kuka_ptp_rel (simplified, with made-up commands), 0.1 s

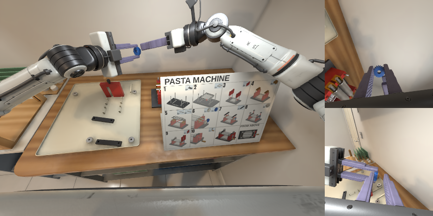R joints 80 30 -72 81 -69 36 -18, 626 56 277, 35 87 -34, 86 -44 -26, 27. L joints 64 51 -62 115 35 -42 150, 625 107 255, 82 -48 -31, 39 9 92, 29. Torso joints 389. Base. Camera 145 -1 490, 61 -1 -80, -2 -100 0

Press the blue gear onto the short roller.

R: PTP_REL {A1 0.03, A2 0.00, A3 -0.02, A4 0.03, A5 -0.03, A6 -0.02, A7 0.06}
L: PTP_REL {A1 -0.83, A2 -0.52, A3 0.76, A4 -0.49, A5 -1.19, A6 0.40, A7 1.36}
L: GRIP(0.0)
